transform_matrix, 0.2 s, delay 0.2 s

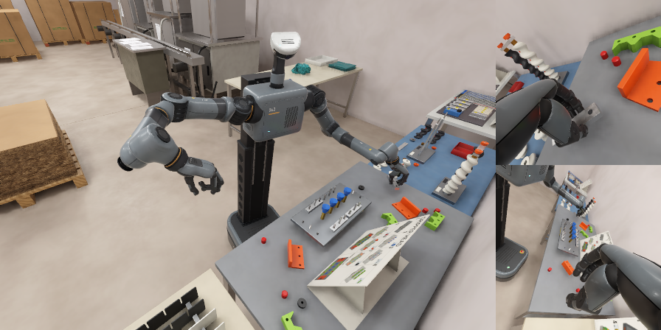R 447 -500 411, 0 1 -100, 17 98 1, 33, tips 17 22 124, 26 71 125, 6 71 124, -13 40 67. L 483 553 58, 0 -1 -100, -54 -84 1, 18, tips 16 -30 123, 25 -65 124, 6 -65 124, -13 -41 58. Base. Camera 956 -625 898, -70 37 -61, 46 89 2
right matrix: -0.985 0.174 0.004 0.447 0.174 0.985 0.007 -0.500 -0.003 0.007 -1.000 0.411; gripper: 0.033; thumb: 0.017 0.022 0.124; index: 0.026 0.071 0.125; middle: 0.006 0.071 0.124; ring: -0.013 0.040 0.067
left matrix: 0.842 -0.540 -0.003 0.483 -0.540 -0.841 -0.011 0.553 0.003 0.011 -1.000 0.058; gripper: 0.018; thumb: 0.016 -0.030 0.123; index: 0.025 -0.065 0.124; middle: 0.006 -0.065 0.124; ring: -0.013 -0.041 0.058
base: 0.000 0.000 0.000

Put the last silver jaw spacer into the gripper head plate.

right matrix: -0.985 0.174 0.005 0.447 0.174 0.985 0.007 -0.500 -0.003 0.008 -1.000 0.411; index: 0.025 0.072 0.125; middle: 0.006 0.072 0.124
left matrix: 0.841 -0.541 -0.003 0.483 -0.541 -0.841 -0.010 0.553 0.003 0.010 -1.000 0.058; gripper: 0.003; thumb: 0.020 -0.058 0.112; index: 0.024 -0.051 0.120; middle: 0.006 -0.052 0.118; ring: -0.013 -0.042 0.057
base: 0.000 0.000 0.039
